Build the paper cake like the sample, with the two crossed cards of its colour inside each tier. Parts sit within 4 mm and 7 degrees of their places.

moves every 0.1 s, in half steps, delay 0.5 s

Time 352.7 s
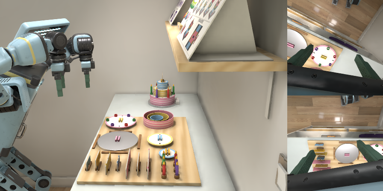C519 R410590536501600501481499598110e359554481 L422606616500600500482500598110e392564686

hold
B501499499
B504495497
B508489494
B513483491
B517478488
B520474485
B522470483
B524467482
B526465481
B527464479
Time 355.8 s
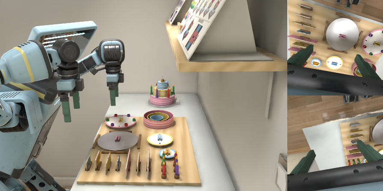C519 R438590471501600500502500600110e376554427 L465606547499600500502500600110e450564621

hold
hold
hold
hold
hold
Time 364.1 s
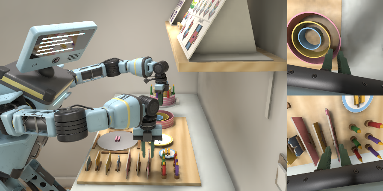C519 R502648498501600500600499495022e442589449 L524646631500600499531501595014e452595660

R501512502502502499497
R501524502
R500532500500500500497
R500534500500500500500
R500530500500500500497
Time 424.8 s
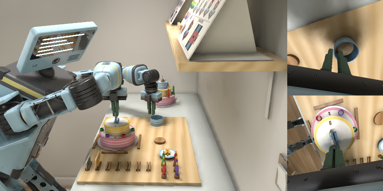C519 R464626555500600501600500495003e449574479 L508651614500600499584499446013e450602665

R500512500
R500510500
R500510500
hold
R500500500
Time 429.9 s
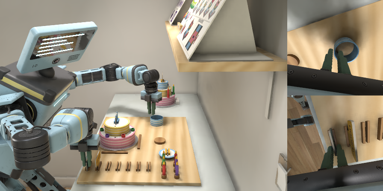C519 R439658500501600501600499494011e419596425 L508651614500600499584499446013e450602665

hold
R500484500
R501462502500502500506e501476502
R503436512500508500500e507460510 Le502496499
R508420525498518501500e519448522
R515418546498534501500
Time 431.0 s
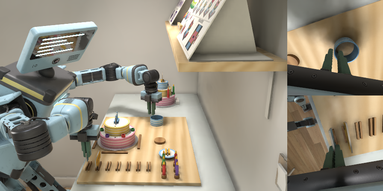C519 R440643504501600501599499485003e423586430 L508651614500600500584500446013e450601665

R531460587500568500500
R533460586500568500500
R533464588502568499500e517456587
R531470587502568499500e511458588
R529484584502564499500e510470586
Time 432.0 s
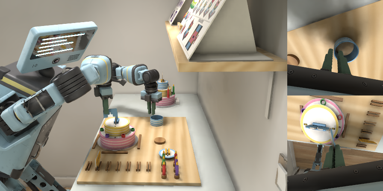C519 R456618549500600501520501402003e442560475 L508651614500600500584499446013e450601665

hold
R500500500
hold
R500504500
R500508500
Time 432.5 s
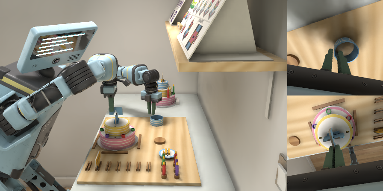C519 R460622559500600501495501400003e443561483 L508651614500600500584500446013e450601665

R500510500
R500510500
R500510500
R500510500
R500512500
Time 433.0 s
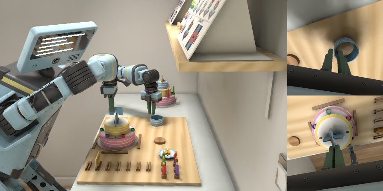C519 R460622559500600501495501400003e444561483 L508651614500600499584499446013e450601665

R500512500
R499512498
R499510498
R500510500
R500512500
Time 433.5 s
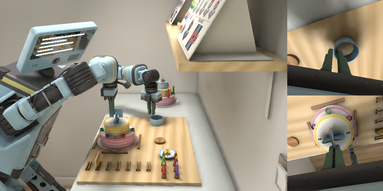C519 R460625559500600501495501400003e444562483 L508651614500600499584499446013e450601665

R500512500
R502512499
R500512500
R500510500
R500506500
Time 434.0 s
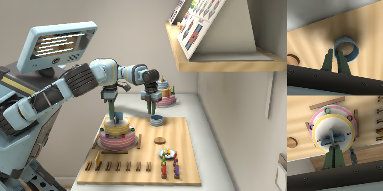C519 R460628559500600501495501400003e445563483 L508651614500600499584499446013e450601665

hold
R500502500500500500500
hold
L500502500
L500510500
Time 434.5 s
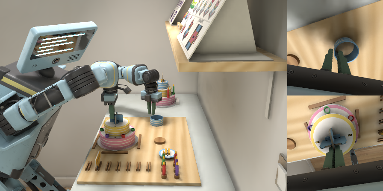C519 R460631559500600501495501400003e446564483 L508651614500600499584499446013e450601665

L500518500500500500496
L500528500
L500532500
L501528502
L501518502
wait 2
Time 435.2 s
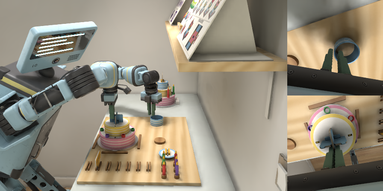C519 R460631559500600501495501400003e446564483 L508653614500600499584499446009e450603665

R500502500500500500513 L500500500500500500497
hold
L500500500500500500497
hold
hold
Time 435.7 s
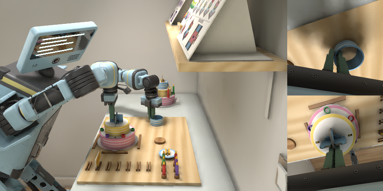C519 R460631559500600501495501400003e446564483 L508658614500600499584499446009e450605665

L500500500500500500506
hold
hold
hold
hold
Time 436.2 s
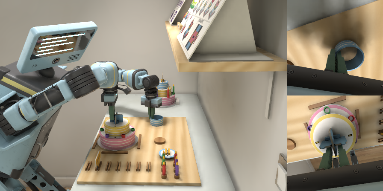C519 R460631559500600501495501400016e446564483 L508658614500600500584499446003e450605665

R500484500 L499484498
R502466499500498500500 L498462496
R510448493500492500500 L486438485500502500500
R524444486500482500520 L470424470500504500500
R551470471500464500500 L455424453500508500500
R574506460500448500500 L445432440500510500500
R585528455500442500500e516540477 L439442432501510502500
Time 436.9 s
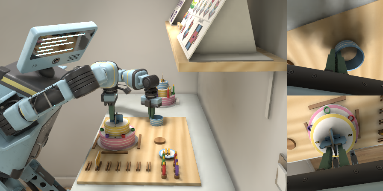C519 R460629559500600501495501400016e445563483 L508656614500600500584500446003e450603665

R586534452500440500500 L435448429501510502500e509466478
R584534453500440500500 L431452429498510501500
R585536455499438498500 L430452427498510501500
R583536456499438498500e510528497 L432454428501512502500e510458462
R583534456499440498500e512538503 L432454428501512502500e508444461
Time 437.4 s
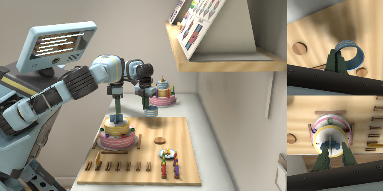C519 R472622552500600501526501403036e446568478 L497637603501600500581499441003e451596662

R583534456500440500500 L430454427500510500500e507448454
R583540456500440500500 L430458427498510501500
R581540457499442498500 L432470428498510501500
R578546458499444498500 L438486435501510502500
R568554465499450498500 L459508455
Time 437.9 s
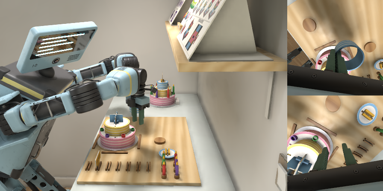C519 R496631539500600501573501432036e450579476 L479624583500600500574500433003e453584653

R555558471499460498500 L480522476498504501500
R534552484499476498500 L495520494
R515538495499488498500 L498508501
R504520500
hold
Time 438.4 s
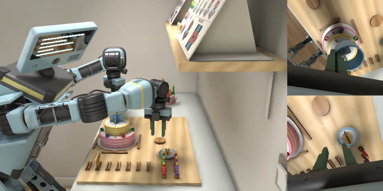C519 R517643527500600501598501479036e455591483 L460616565500600501567500426003e456578640

hold
R500500500
hold
L500502500
L501506502502500499500
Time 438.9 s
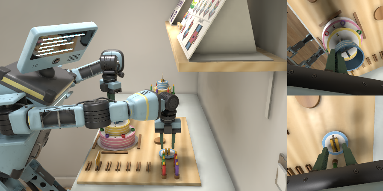C519 R523653524500600501600500495036e456596487 L459620563500600500567500426003e457580640

L501506502
L500506500
L500508500
L500510500
L500512500
L500512500e500502504
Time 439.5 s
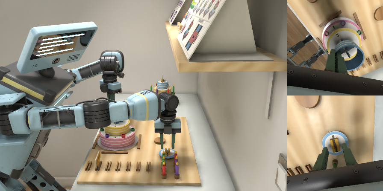C519 R523653524501600501600500494036e456596487 L459620564500600500567500426003e457580640

L500512500e499498503
L500510500
L500512500
L500512500
L500512500
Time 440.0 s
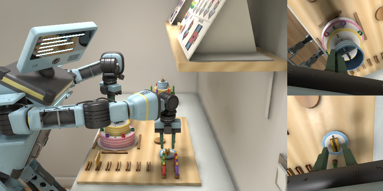C519 R523653524501600501600500494036e455596487 L459623564500600500567500426003e457581640

L500512500
L500510500
L500510500
L500510500
L500512500
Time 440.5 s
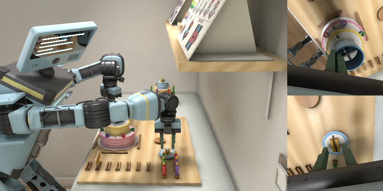C519 R523653524500600501600500494036e455596487 L459626564500600500567500426003e457582640

L500512500
L500512500
L500510500
L500506500
hold
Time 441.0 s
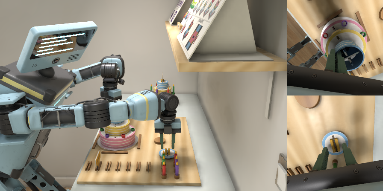C519 R523653524501600501600500494036e455596487 L459629564500600500567500426003e458584640

L500504500500500500500
hold
L500504500500500500490
R500506500
R500514500501500502493
R502522499
R503524501
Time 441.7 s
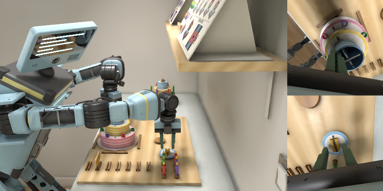C519 R523653524501600501600500494036e455596487 L459631564500600500567500426003e458585641

R500520500
R500512500
R502506499
hold
hold
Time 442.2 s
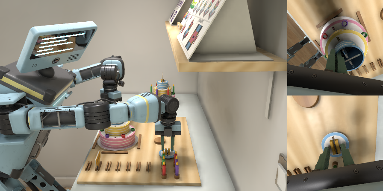C519 R524657524500600501600500494029e456599487 L459631564500600500567500426003e458585641

R500500500500500500489 L500504500500500500510
hold
hold
R499500498500500500496
hold
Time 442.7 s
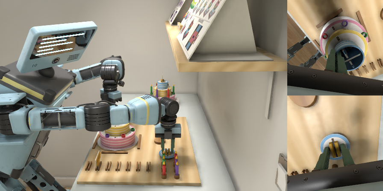C519 R524659524500600501600500494029e456600488 L459631564500600500567500426003e458585641

R500500500
R501496502 L500496500
R501484502 L500482500
R496466502 L501464502
R482442509 L502442508
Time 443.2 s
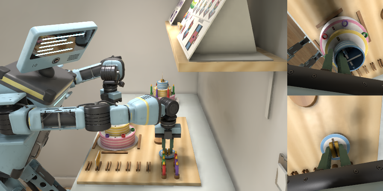C519 R523659524500600501600500494020e456599487 L459632564500600500567500426013e458585641

R467426518 L502432523502500499537
R447424532 L506446555e479476543
R432432539500500500500 L512470585e471496578
R422442546 L514488602e465510590
R420448550 L514494604e459512591
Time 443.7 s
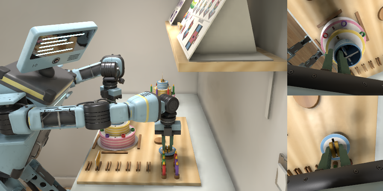C519 R522652525500600501600500494020e455595486 L459624564500600500567500426013e457582641

R415454550 L514498604501500502500e448500589
R414456548 L514498602e442498583
R415456550e487460500 L514498602
R417456549 L513500600500500500500
R416456551 L512508594
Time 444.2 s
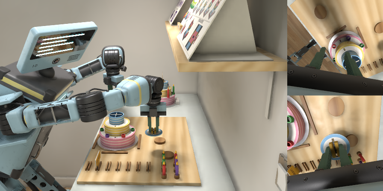C519 R504634536501600501600499495020e452584478 L463616586501600500567499426050e449581660

R416460551 L511518583
R419472548 L509524556
R423488543 L505528529
R448508530 L503518510
R474522515
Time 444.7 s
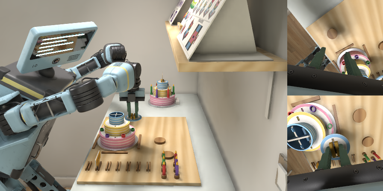C519 R481622549500600501600500495020e449574478 L466616613500600499567499426050e434585680

R493520503 L501500497500500500500
R498508501
hold
hold
R501502502
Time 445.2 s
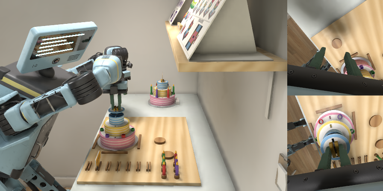C519 R465620559500600501600500495020e448570483 L468621622500600500567500426050e429589685

R503506501
R503508501
R502508499
R500508500
R500510500
R500510500
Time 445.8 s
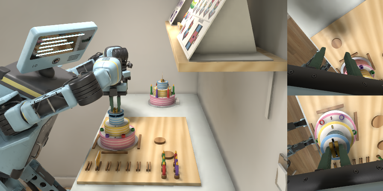C519 R464622559500600501600500495020e449571483 L468621621500600500567500426050e430589685

R500508500
hold
hold
R500502500501500502513
hold
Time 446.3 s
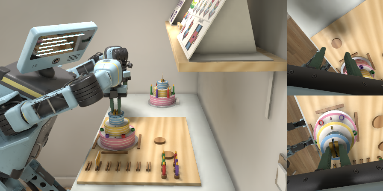C519 R465624559500600501600500495020e449572483 L468621621500600500567500426050e430589685

hold
hold
R500492500
R500476500499500498500e492480502
R507462492499498498493
R521452479500492500500
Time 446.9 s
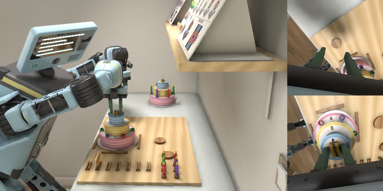C519 R465625559499600501600501495033e449573483 L468621621500600500567500426050e430589685

R541462460500486500500
R559490443500480500500
R569514431500476500500
R570524429500474500500
R570524429500476500500
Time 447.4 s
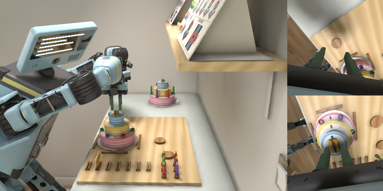C519 R466618557500600501600501497026e448569482 L467621621500600500567500426050e430589685

R571526431499476498500
R573526430499474498500
R571524431500474500500
R570524429500476500500e499516485
R570524429499476498500
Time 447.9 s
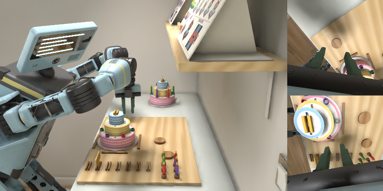C519 R484620539500600502598500519026e448576471 L468621621500600500567500426050e430589685

R571524431499474498500
R571524431500474500500
R571526431500474500500
R571530431499474498500
R566534435499476498500
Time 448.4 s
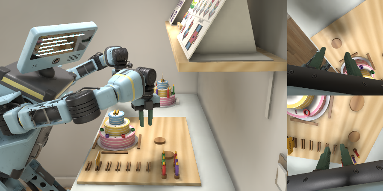C519 R504626520500600502591499541026e448582466 L468621621500600500567500426050e430589685

R560542445499480498500
R546546458499484498500
R526542476
R511530490499496498500
hold
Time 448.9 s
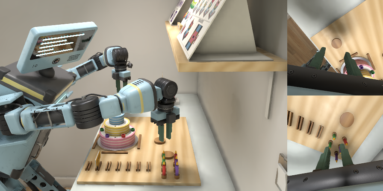C519 R523634501500600502579499561026e452589472 L468621621500600500567500426050e430589685

hold
R501500502
hold
hold
R500516500
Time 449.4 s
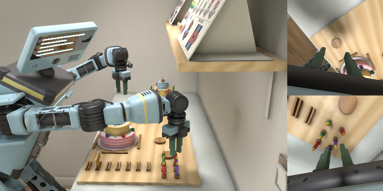C519 R529643494501600501574499567026e454594477 L468621621500600500567500426050e430589685

R500534500500500500495
R502548499
R502552499
R500544500
R498530501
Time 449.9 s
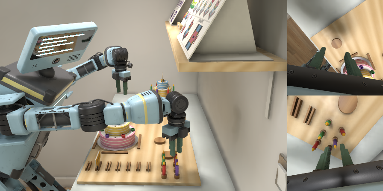C519 R529645495501600501574498567026e454595477 L468621621500600500567500426050e430589685

R500514500
R500504500
hold
R500500500500500500488
hold
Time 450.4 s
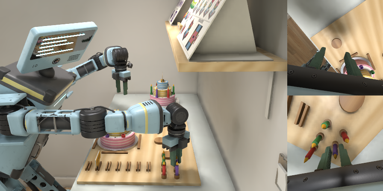C519 R529656495501600501574499567021e454601476 L468621621500600500567500426050e430589685

hold
hold
hold
hold
R500484500
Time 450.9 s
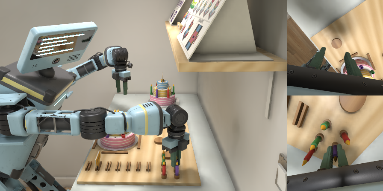C519 R530657494501600501574498567011e454601476 L468621621500600500567500426050e430589685

R499464503
R492440506500494500500
R478426515498486501500
R458428524500474500500
R439440538501462502500
R424454545501454502500
R417466553500448500500
R413478555500444500500e478480459
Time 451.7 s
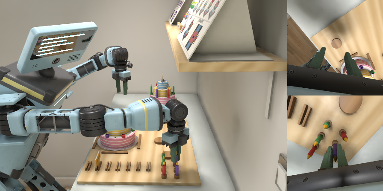C519 R528647496501600501572499569011e453595474 L468621621500600500567500426050e430589685

R411486556501444502500 Le496494502
R410490557501444502500
R410490558501444502500
R412494558499444503500
R412492558501442502500
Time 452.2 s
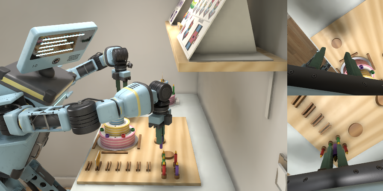C519 R510634507501600501539499592011e447587460 L468621621500600500567500426050e430589685

R410492558501442502500
R410492557501444502500
R410492557501444502500e507490519
R413494555501446502500e509486527
R420508551501450502500
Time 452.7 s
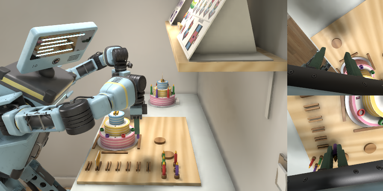C519 R486631522501600501488499599011e445586457 L468621621500600500567500426050e429588685

R429524545500456500500
R457532530500472500500
R484536512501488502500
R498526501
L500500500
